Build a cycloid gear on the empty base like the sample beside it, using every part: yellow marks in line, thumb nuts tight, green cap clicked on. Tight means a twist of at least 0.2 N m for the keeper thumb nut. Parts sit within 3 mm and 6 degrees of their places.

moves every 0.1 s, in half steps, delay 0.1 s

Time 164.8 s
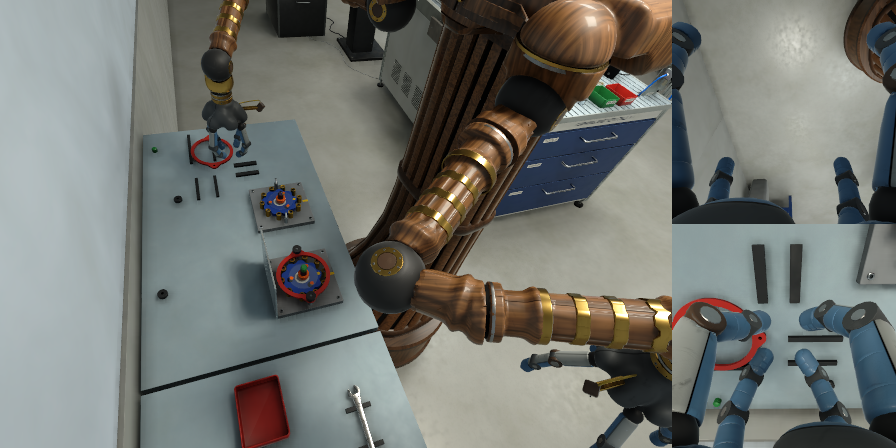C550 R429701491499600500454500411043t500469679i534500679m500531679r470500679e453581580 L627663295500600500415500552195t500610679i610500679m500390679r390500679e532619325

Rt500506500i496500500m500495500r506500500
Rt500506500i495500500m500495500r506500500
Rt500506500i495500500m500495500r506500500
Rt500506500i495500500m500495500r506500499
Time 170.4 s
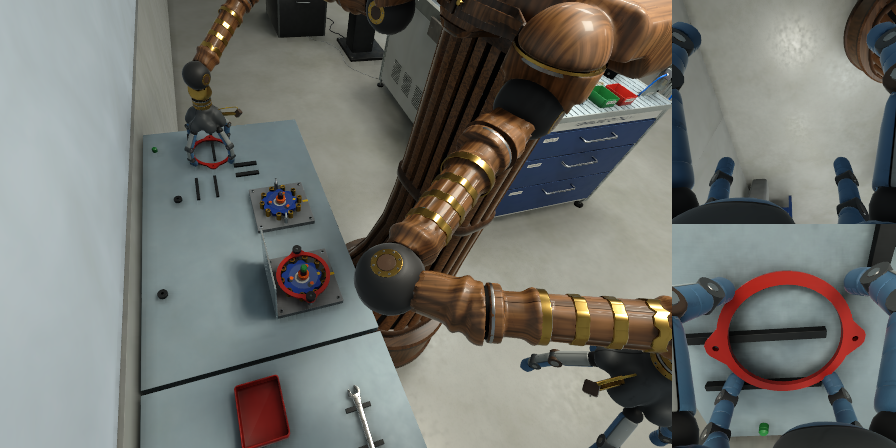C550 R406724514500600500449500414140t500424680i588500679m500584680r413500679e457596586 L627663295500600500415500552195t500610679i610500679m500390679r390500679e532619324

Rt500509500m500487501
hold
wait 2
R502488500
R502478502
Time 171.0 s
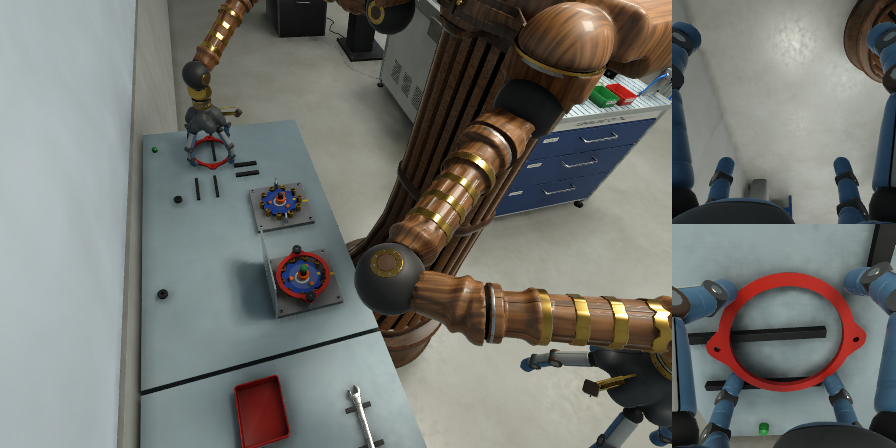C550 R406723514500600500449500414139t500426681i588500679m500585679r413500679e457595586 L627663295500600500415500552195t500610679i610500679m500390679r390500679e532619324

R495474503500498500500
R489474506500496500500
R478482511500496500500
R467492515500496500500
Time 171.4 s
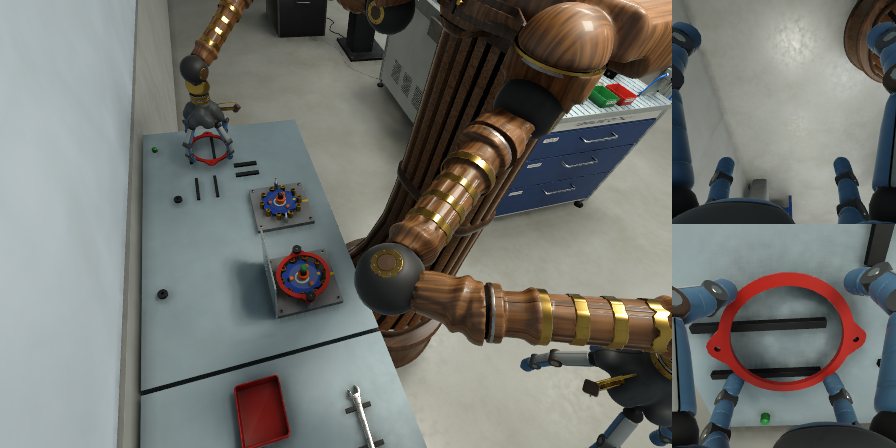C550 R405719515500600500450500413139t500426681i588500679m500585680r413500679e458593586 L627663295500600500415500552195t500610679i610500679m500390679r390500679e532619324

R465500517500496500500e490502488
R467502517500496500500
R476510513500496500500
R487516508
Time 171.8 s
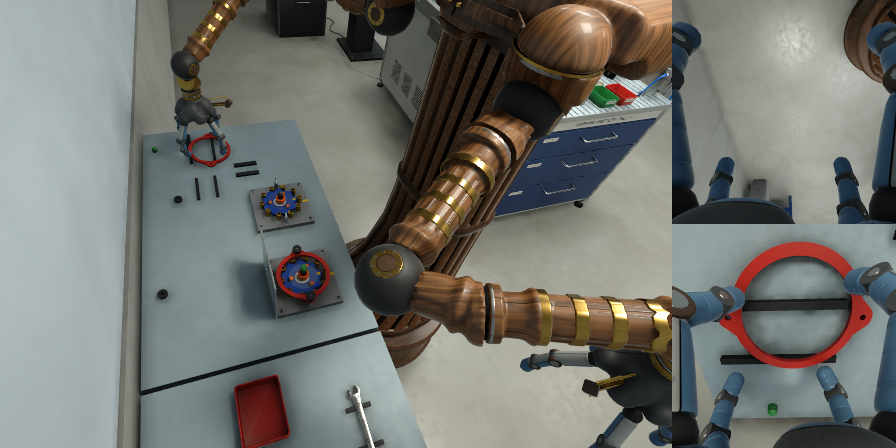C550 R397718519500600500453500412118t500435681i588500679m500572680r413500679e457593585 L627663295500600500415500552195t500610679i610500679m500390679r390500679e532620324

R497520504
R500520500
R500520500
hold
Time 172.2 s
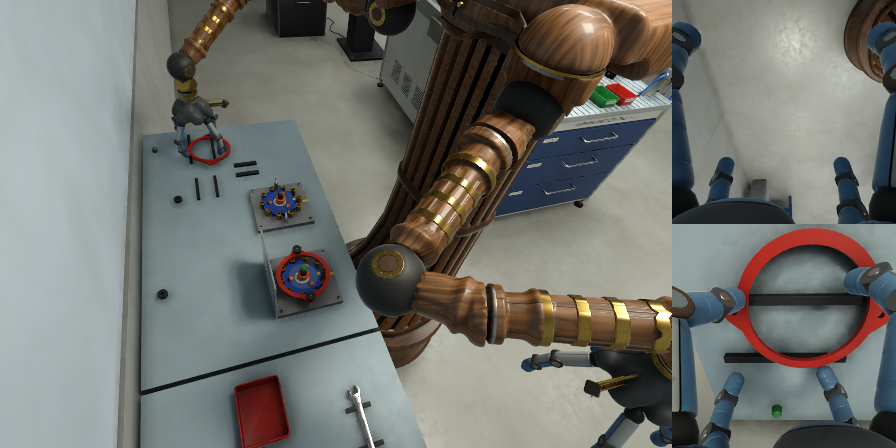C550 R395720520501600502453502412117t500435680i588500679m500572680r413500679e455595583 L627663295500600500415500552195t500610679i610500679m500390679r390500679e532620324

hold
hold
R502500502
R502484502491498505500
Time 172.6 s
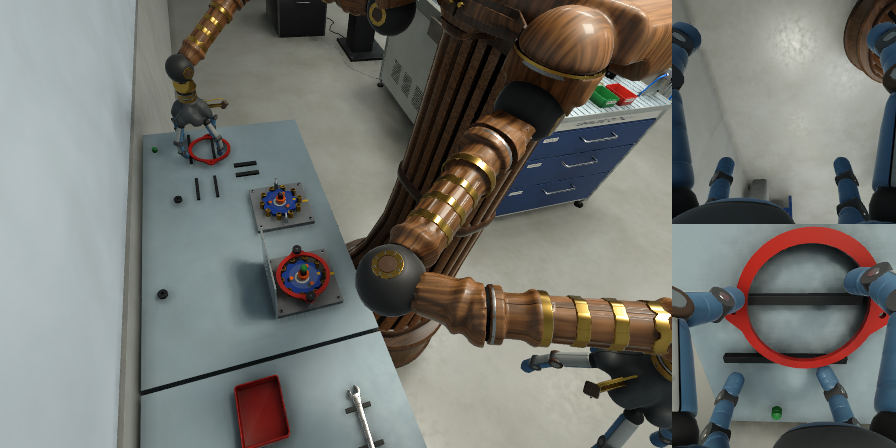C550 R395721520502600504453504412118t500435680i588500679m500572680r413500679e454595582 L627663294500600500415500552195t500610679i610500679m500390679r390500679e532620324

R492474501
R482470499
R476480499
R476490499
